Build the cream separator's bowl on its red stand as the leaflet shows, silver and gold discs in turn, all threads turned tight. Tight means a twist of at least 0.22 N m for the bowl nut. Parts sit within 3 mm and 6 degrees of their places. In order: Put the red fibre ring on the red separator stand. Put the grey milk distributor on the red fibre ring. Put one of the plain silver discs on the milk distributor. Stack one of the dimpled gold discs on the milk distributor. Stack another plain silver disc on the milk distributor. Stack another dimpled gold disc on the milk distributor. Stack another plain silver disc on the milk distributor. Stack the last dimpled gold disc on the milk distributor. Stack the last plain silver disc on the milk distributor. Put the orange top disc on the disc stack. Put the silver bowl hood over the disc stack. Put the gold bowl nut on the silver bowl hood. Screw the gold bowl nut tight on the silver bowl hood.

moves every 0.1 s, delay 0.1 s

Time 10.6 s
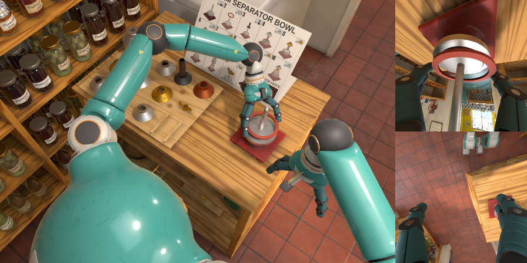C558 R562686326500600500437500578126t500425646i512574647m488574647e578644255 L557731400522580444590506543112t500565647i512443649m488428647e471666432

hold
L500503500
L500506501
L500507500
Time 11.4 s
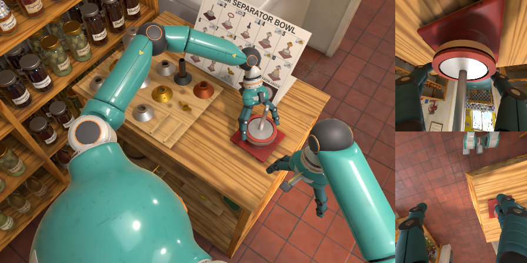C558 R562686326500600500437500578126t500425646i512574647m488574647e578644255 L556735400522580444590506543112t500565647i512443649m488428647e471668432

hold
L500501500
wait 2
Lt500498502i500498501
Lt500494503i500500501
hold
Lt500494503i500500501
Lt500497502
Lt500500501i500500501
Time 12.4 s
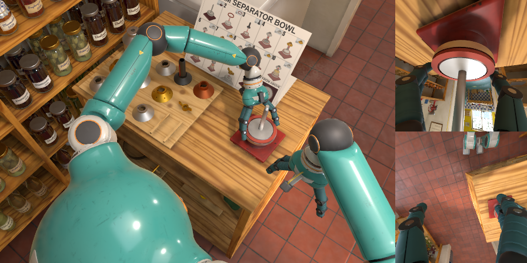C558 R562686326500600500437500578126t500425646i512574647m488574647e578644255 L556735400522580444590505543113t500564649i512441649m488428647e471668433

Lt500506498i500498500
Lt500512495i500495499
Lt500513494i500494499
Lt500507497i500493498
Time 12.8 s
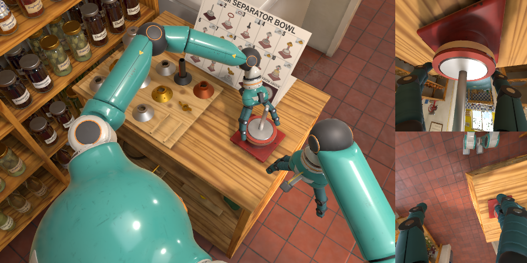C558 R562686326500600500437500578126t500425646i512574647m488574647e578644255 L556735399522580444590505543119t500569648i512439650m488428647e471668433

Lt500499500i500493498
Lt500496501
Lt500493501i500500498m500504500
L500497501t500487500i500509499m500512500
